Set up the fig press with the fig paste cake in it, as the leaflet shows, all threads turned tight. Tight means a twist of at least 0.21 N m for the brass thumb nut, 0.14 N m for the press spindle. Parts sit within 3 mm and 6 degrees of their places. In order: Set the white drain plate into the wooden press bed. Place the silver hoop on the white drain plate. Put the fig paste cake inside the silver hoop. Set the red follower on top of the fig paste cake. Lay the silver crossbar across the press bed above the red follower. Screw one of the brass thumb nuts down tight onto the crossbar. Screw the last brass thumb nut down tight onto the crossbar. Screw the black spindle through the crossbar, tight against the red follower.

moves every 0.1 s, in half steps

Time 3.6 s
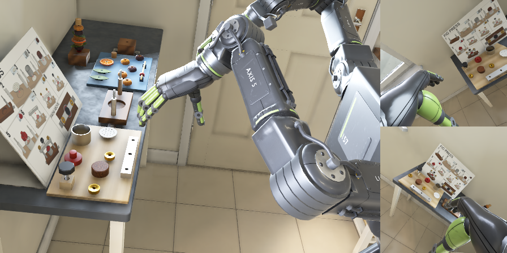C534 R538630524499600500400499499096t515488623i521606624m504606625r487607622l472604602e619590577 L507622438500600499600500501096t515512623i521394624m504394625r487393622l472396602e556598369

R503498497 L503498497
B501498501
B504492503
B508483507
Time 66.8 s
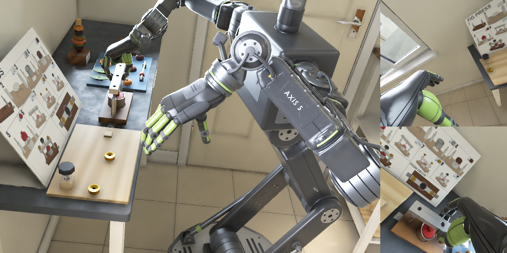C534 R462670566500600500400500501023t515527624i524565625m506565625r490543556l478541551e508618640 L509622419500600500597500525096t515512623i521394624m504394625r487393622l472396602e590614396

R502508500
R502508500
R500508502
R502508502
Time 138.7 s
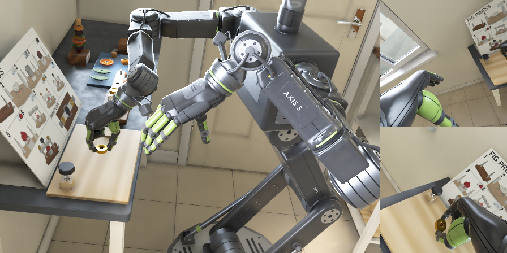C534 R462681488499600500406499465015t515526624i515565625m507545563r490543556l478541551e483626571 L509622419500600500597500525096t515512623i521394624m504394625r487393622l472396602e590614396

R503462600502500498500
R503464602
R505464602
R505464602500500498500
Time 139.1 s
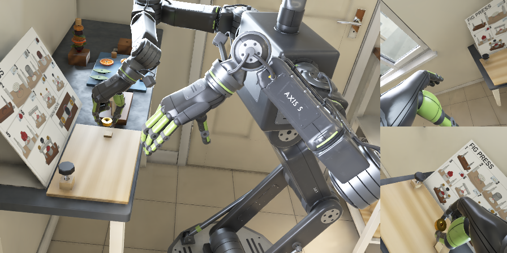C534 R462674507499600500406499465015t515526624i515565625m507545563r490543556l478541551e483621593 L509622419500600500597500525096t515512623i521394624m504394625r487393622l472396602e590614396

R503464602
R503466602
R503468602
R503470604
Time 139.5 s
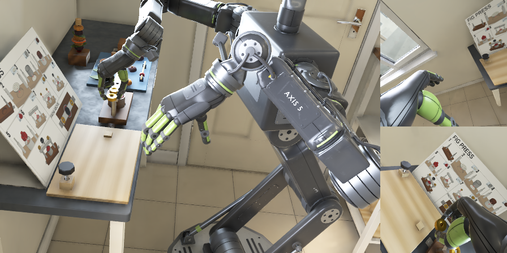C534 R462666532499600500406499465015t515526624i515565625m507545563r490543556l478541551e490617615 L509622419500600500597500525096t515512623i521394624m504394625r487393622l472396602e590614396

R505476604
R505480604
R503488606
R503494606500500498500
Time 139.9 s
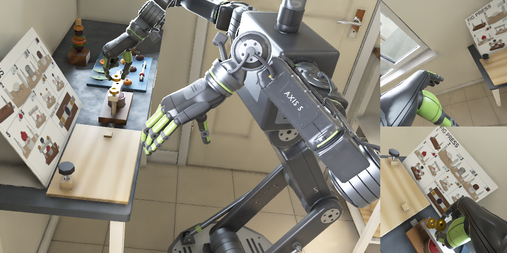C534 R462663555499600500406499465015t515526624i515565625m507545563r490543556l478541551e504617636 L509622419500600500597500525096t515512623i521394624m504394625r487393622l472396602e590614396

R503498604
R503502602
R504506594
R503510584
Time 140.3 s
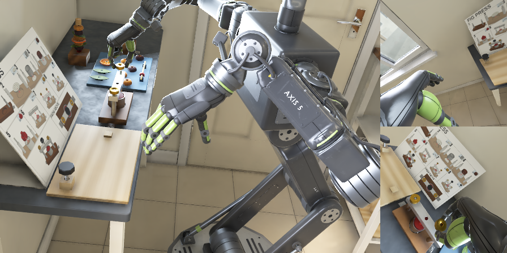C534 R463664577499600500406499465015t515526624i515565625m507545563r490543556l478541551e523619651 L509622419500600500597500525096t515512623i521394624m504394625r487393622l472396602e590614396

R503518558
R503522532
R501514512
hold
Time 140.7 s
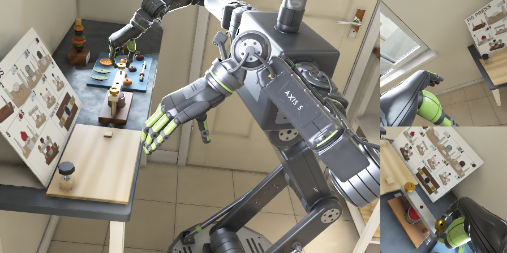C534 R463668584499600500406500465015t515526624i515565625m507545563r490543556l478541551e530620654 L509622419500600500597500525096t515512623i521394624m504394625r487393622l472396602e590614396

R502498500
hold
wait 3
R502498498
hold
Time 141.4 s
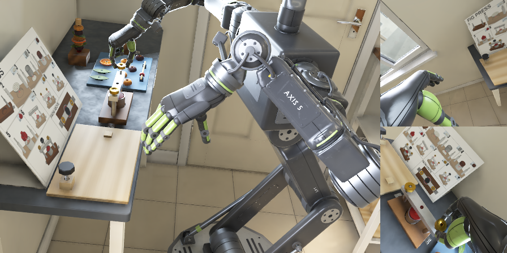C534 R463668583499600500406500465015t515526624i515565625m507545563r490543556l478541551e530620654 L509622419500600500597500525096t515512623i521394624m504394625r487393622l472396602e590614396

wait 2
R500500500
R496502502500498498500
R496504504
R500506502
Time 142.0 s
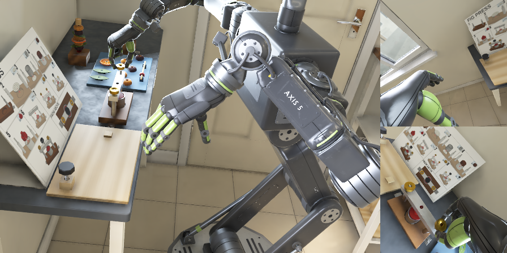C534 R462669584501600500407501464015t515526624i515565625m507545563r490543556l478541551e530620654 L509622419500600500597500525096t515512623i521394624m504394625r487393622l472396602e590614396

R502506500
R502506500
R502506500
R502498500
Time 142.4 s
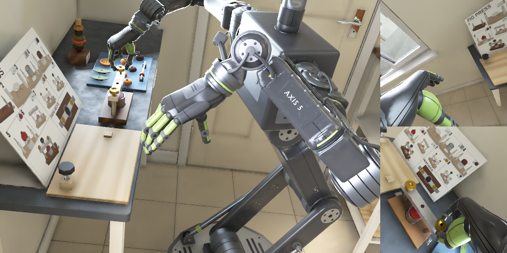C534 R462670584501600500407501464015t515525624i515565625m507545563r490543556l478541551e530620654 L509622419500600500597500525096t515512623i521394624m504394625r487393622l472396602e590614396

hold
hold
hold
hold
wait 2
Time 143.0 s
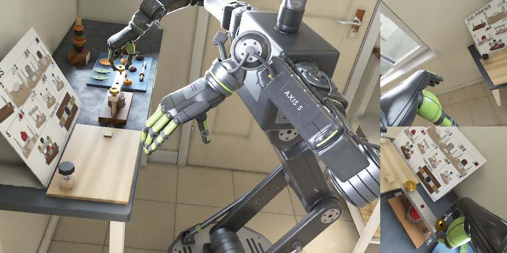C534 R462670583500600500407501464015t515525624i515565625m507545563r490543556l478541551e530620654 L509622419500600500597500525096t515512623i521394624m504394625r487393622l472396602e590614396

R502500502
R502502502
R502504500
R502504500
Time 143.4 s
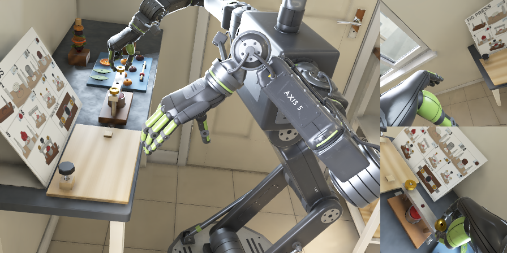C534 R462671584500600500407501464015t515525624i515565625m507545563r490543556l478541551e530620654 L509622419500600500597500525096t515512623i521394624m504394625r487393622l472396602e590614396

R502504500
R502504500
R500502500
hold
hold
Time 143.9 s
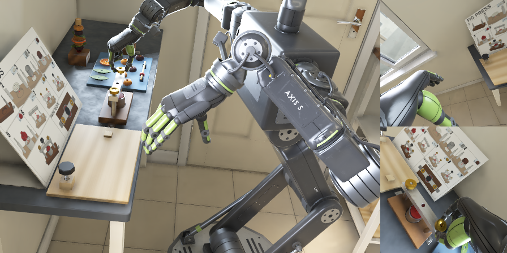C534 R462672584500600500407500464015t515525624i515564625m507545563r490543556l478541551e530620654 L509622419500600500597500525096t515512623i521394624m504394625r487393622l472396602e590614396

R502500500498524500500
R502500502500548500500
R502500502502574500500
R504498502500594500500
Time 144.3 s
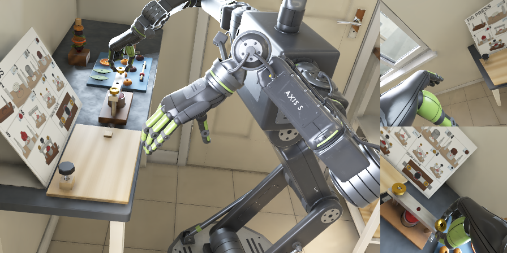C534 R462672584501600500400501497015t514525624i515564625m507545563r490543556l478541551e525621651 L509622419500600500597500525096t515512623i521394624m504394625r487393622l472396602e590614396

R504498502500604502500
R504498502502608502500e404502432
R504496502502610502500
R504496500502610500500t503513497i501490497e419482425 Le500502500
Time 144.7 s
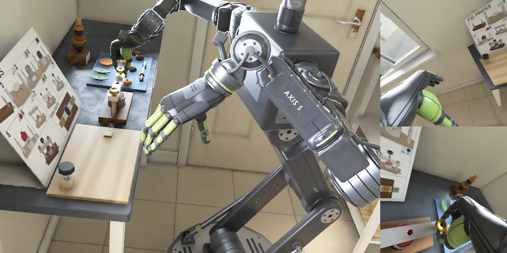C534 R463672584500600499429500570015t514525624i515564625m507545563r490543556l478541551e506622638 L509622419500600500597500525096t515512623i521394624m504394625r487393622l472396602e590614396

R502496502502610500500e433448426 Le500500500
R502496502502610500500e448430432
R502494502502610500500e460440437
R502494502500612500500e472464450
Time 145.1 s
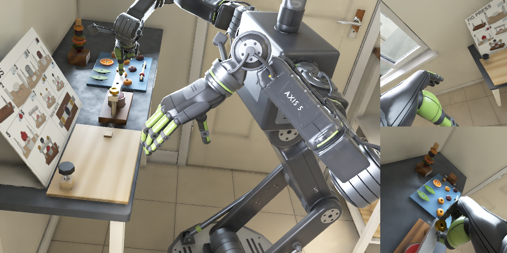C534 R463672583500600500503500600015t514525624i515565625m507545563r490543556l478541551e495610624 L509622419500600500597500525096t515512623i521394624m504394625r487393622l472396602e590614396

R500494502500612502500e481480464
R500494502500610502500e490482477
R500494502498610500500e495490488
R500494502498610500500t505513497
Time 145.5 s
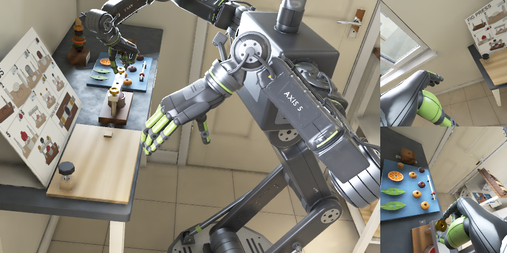C534 R463672583500600501576500565015t513526624i515565625m507545563r490543556l478541551e492607618 L509622419500600500597500525096t515512623i521394624m504394625r487393622l472396602e590614396

R500496502498610502500e510504517
R500496502498610502500
R500494502498612502500e526506542
R500496502498612502500
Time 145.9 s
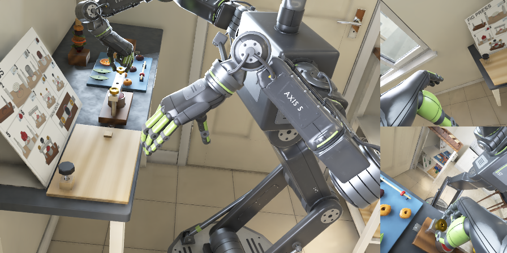C534 R463672583500600502600500498014t515526624i515566625m507545563r490543556l478541551e495609624 L509622419500600500597500525096t515512623i521394624m504394625r487393622l472396602e591614396

R500496502498610502500
R500496502496610504500
R500496502498612504500
R500496502498612502500
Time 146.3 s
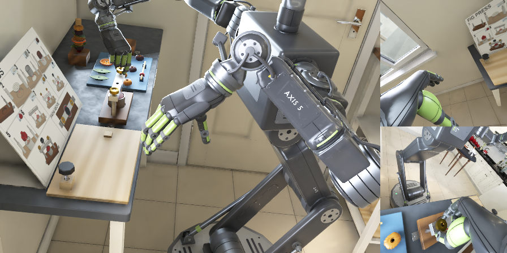C534 R463672583500600502558501418014t515527624i515566625m507545563r490543556l478541551e507611638 L509622419500600500597500525096t515512623i521394624m504394625r487393622l472396602e591614396

R500496502498612502500t503510498i502487497
R500496502498610504500
R500496502498600504500
R500496502498590504500
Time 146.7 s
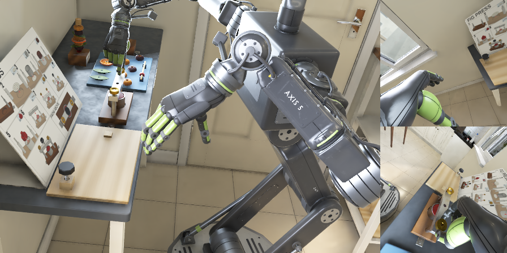C534 R463671583501600501482502402014t515527624i515566626m507545563r490543556l478541551e523615651 L509622419500600500597500525096t515512623i521394624m504394625r487393622l472396602e590614396

R500496502498574502500
R500496502496540502500
hold
hold
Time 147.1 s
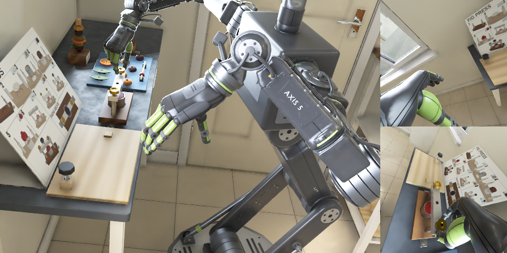C534 R462671583501600500450500413014t516527624i515566626m507545563r490543556l478541551e529617654 L509622419500600500597500525096t515512623i521394624m504394625r487393622l472396602e590614396

R502496502500492500500t501509498i501489497
R502496502500478500500t500504499i500495499
R502496502500452500500t500499500i500501500
R502496502500426500500t499497500i500503500e456476476
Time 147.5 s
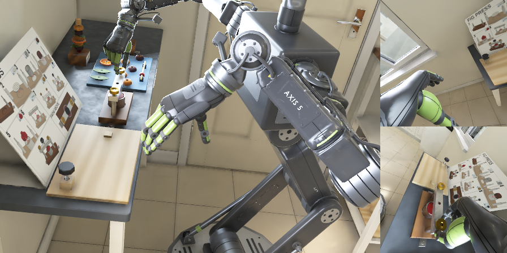C534 R462671583501600500467500405015t517527624i514568626m507545563r490543556l478541551e526616652 L509622419500600500597500525096t515512623i521394624m504394625r487393622l472396602e590614396

R502498500500406500500t499495500i500504500
R502496500500394500500t499494500i501505499m500499504r500498504l500499502
R502498500500390500500t499497500i501503499m500498507r500499503l501498505
R502496500500392500500m500498507r500498507l500499504
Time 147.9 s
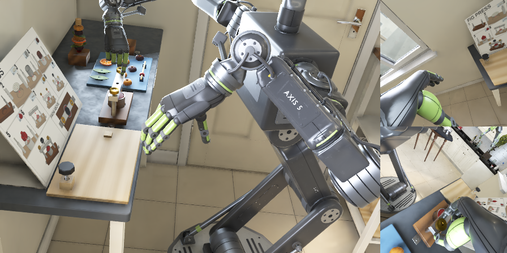C534 R462671583500600501542501409022t516521624i515573625m507544566r490542559l478540553e511611642 L509622419500600500597500525096t515512623i521394624m504394625r487393622l472396602e590614396

R502496500500392498500i500499500m499499507
R502498502500390498500r500500504l500500502
R502498502500390500500m500501503r500500502e446486432
R504498502502390500500m500501502r500500502
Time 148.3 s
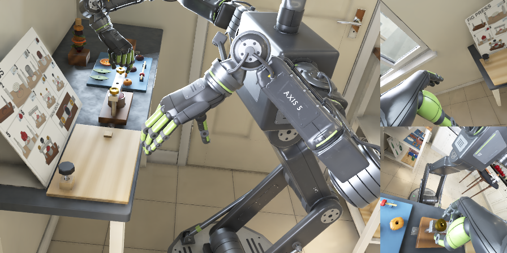C534 R463671583500600500592500460022t516521624i515572625m506543573r490541564l478540556e497609627 L509622419500600500597500525096t515512623i521394624m504394625r487393622l472396602e590614396

R502496502502392500500l501500502
R502498502500392500500m500500501r500500502e476478456
R502498504500392500500
R503498506502392500500l500499501e494476480
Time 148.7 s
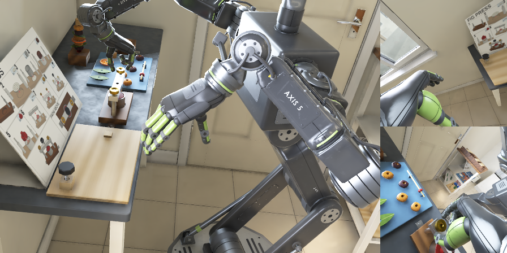C534 R463671583499600500587501550022t516521624i515572625m506544574r490541566l479540559e493605618 L509622419500600500597500525096t515512623i521394624m504394625r487393622l472396602e590614396

R502500504502392498500
R502498502500392498500
R502498504500392498500e516484521
R502498504500392498500
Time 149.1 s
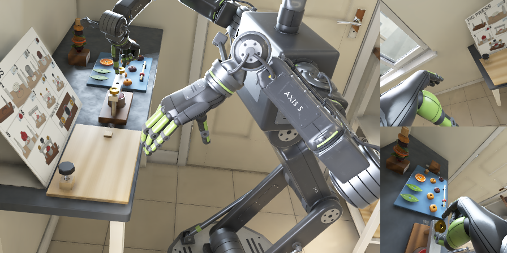C534 R463671583500600500532500595022t516521624i515572625m506544574r490541566l478539559e494601620 L509622419500600500597500525096t515512623i521394624m504394625r487393622l472396602e590614396

R500498502500392498500
R500500502500392498500
R502500502498392498500
R502500502498392500500
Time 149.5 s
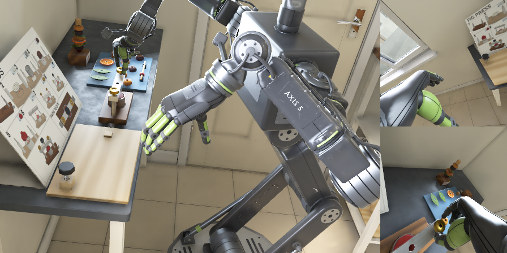C534 R463671583501600499443501582022t516521624i515572625m506544574r490541566l478539559e503602632 L509622419500600500597500525096t515512623i521394624m504394625r487393622l472396602e590614396

R500500500500392500500
R500500500500394498500
R500500500498398498500
R500498500498402500500
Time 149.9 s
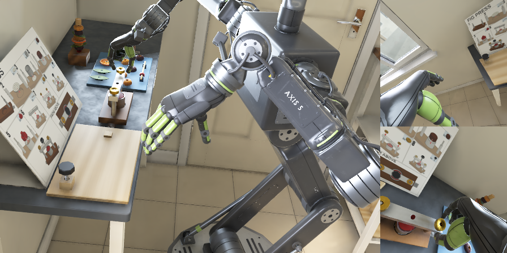C534 R463671583501600500401501515022t516521624i515572625m506544574r490541566l478539559e520610648 L509622419500600500597500525096t515512623i521394624m504394625r487393622l472396602e590614396

R500498500498410500500
R500498502498416500500
R500498502498424500500
R498498500498454500500
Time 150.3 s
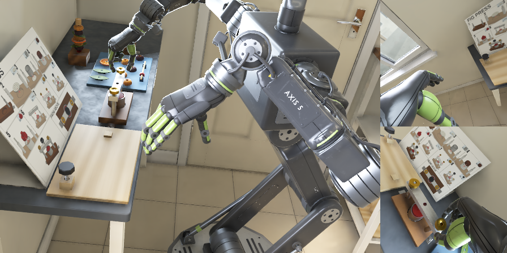C534 R463671584501600500412501453022t516521624i515572625m506544574r490541566l478539559e531617655 L509622419500600500597500525096t515512623i521394624m504394625r487393622l472396602e590614396

R498498500500484500500
hold
hold
Rt500504500i500496500
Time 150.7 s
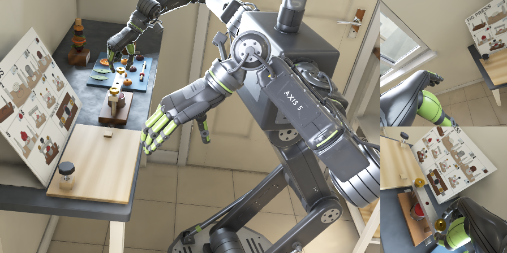C534 R462671583500600500415500447022t516521624i515572625m506544574r490541566l478539559e531617655 L509622419500600500597500525096t515512623i521394624m504394625r487393622l472396602e590614396

R502498502500504500500
R502498500500506500500t500504500i500496500
R502498500500512500500t500503500i500496500
R502498500500534500500t499503500i499496500
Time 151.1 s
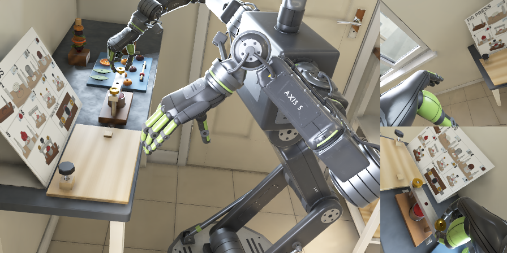C534 R462671584501600500411501454015t515525624i515568625m506544574r490541566l478539559e531617654 L509622419500600500597500525096t515512623i521394624m504394625r487393622l472396602e590614396

R502498502500558502500t500503500i500498500
R502498502500578502500i500496499r500500499e463490485
R502498500500590502500t502507498i502491497m500500497r500500497l501501498
R502498500500600500500t502512497i502488497
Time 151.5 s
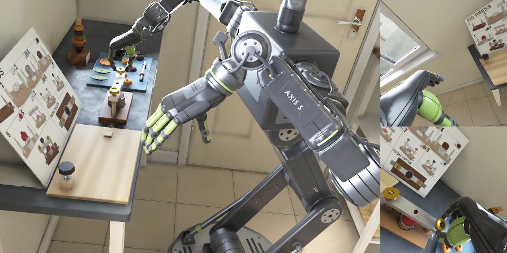C534 R463671584500600499401501513014t515526624i516566625m506544573r490541564l479539558e523615651 L509622419500600500597500525096t515512623i521394624m504394625r487393622l472396602e590614396

R502498500500608500500m500500497r500500497l501501497
R502496500502612502500t502512497i501489497m500500497r500500497
R502496502502612502500m500500497l500500498
R502496502502612500500t503513497m500500497r500500497l500500498e427468418
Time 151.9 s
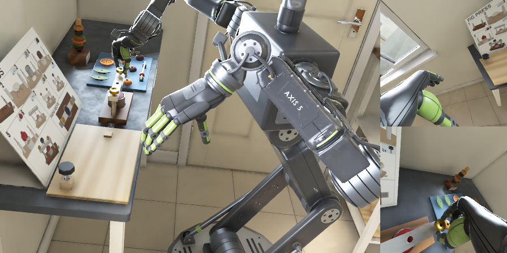C534 R463672583500600499443501582013t514526624i516565625m507544569r490541561l479540555e504610636 L509622419500600500597500525096t515512623i521394624m504394625r487393622l472396602e590614396

R500496502502612500500m500500497l500500498e440450417
R500496502502612502500e455450424
R500494504500612502500t504513497m500500497r500501497l500501498e469468441
R500494504500592500500
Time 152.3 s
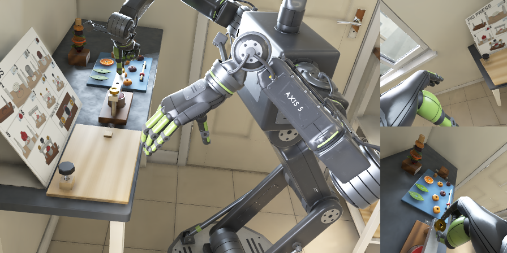C534 R463671583499600500522500598014t513526624i516565625m507544566r490541558l478541553e495601620 L509622418500600500597500525096t515512623i521394624m504394625r487393622l472396602e590614396

R500496504500560500500t505513497m500500497l500501498
R500496504500542500500t506514497i501491498m500501498r500501498l500501498
R500496504498538500500
R498496504498538500500
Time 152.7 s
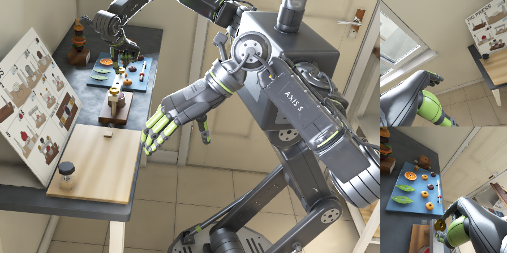C534 R463672583499600500552500585014t514526624i515565625m507545563r490542556l478542551e493602617 L509622418500600500597500525096t515512623i521394624m504394625r487393622l472396602e590614396

R498496504498540500500
R498496504500560500500e498502496
R500498504500590502500
R500498504498608502500
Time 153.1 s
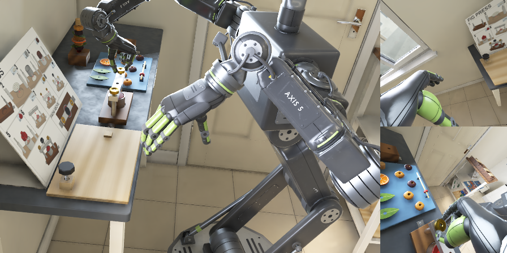C534 R463672582499600501588500547014t515527624i515566625m507545563r490542556l478542551e492604617 L509622418500600500597500525096t515512623i521394624m504394625r487393622l472396602e590614396

R498498504496612502500
R500498504498612502500e521510538
R500498504498614502500
R500498504498614502500
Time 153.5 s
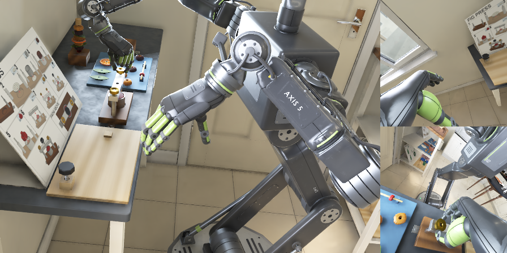C534 R463672582499600502597501475013t515527624i515566625m507545563r490542556l478542551e497607625 L509622419500600500597500525096t515512623i521394624m504394625r487393622l472396602e591614396

R500498504498614502500
R500500504498614502500
R502500504496612502500
R502500504498612502500
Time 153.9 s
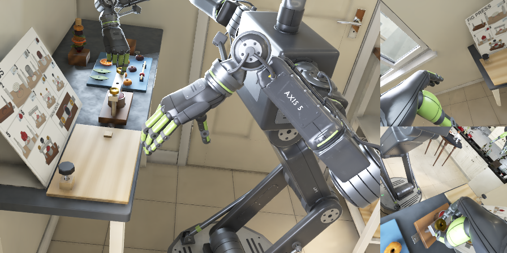C534 R462671583500600502536501407013t515527624i515566625m507545563r490542556l478542551e510610641 L509622419500600500597500525096t515512623i521394624m504394625r487393622l472396602e591614396

R502500504498614502500
R502500502498606502500t504511497i502488497m500500499r499501500
R502500502498592502500
R502500500498580502500
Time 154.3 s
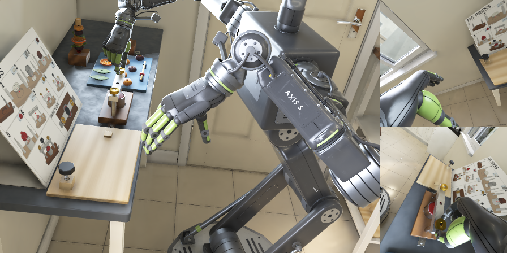C534 R462671583501600501463501407013t516528624i515567625m507545562r489543556l478542551e525614652 L509622419500600500597500525096t515512623i521394624m504394625r487393622l472396602e590614396

R504500500498550502500
hold
hold
hold
R502498500
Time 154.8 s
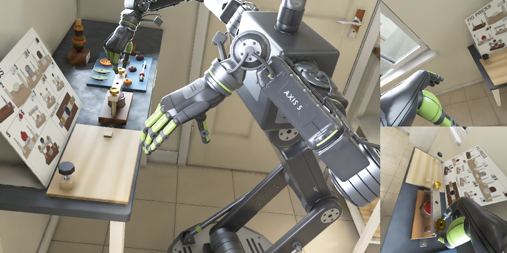C534 R462671583500600500450500413013t516527624i515566625m507545562r489543556l478542551e529616653 L509622419500600500597500525096t515512623i521394624m504394625r487393622l472396602e590614396

hold
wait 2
R502498500
hold
hold
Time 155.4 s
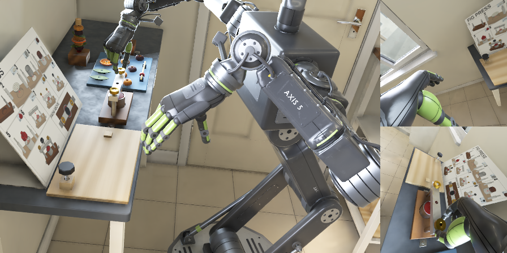C534 R462671583500600500450500413013t516527624i515566625m507545562r489543556l478542551e529616653 L509622419500600500597500525096t515512623i521394624m504394625r487393622l472396602e590614396

hold
R502498500500498500500t502511497i501490497
R504498500500492500500t501505499i500495499
R504500500500480500500t500499500i500501500
R504500500500452500500t500498500i500502500
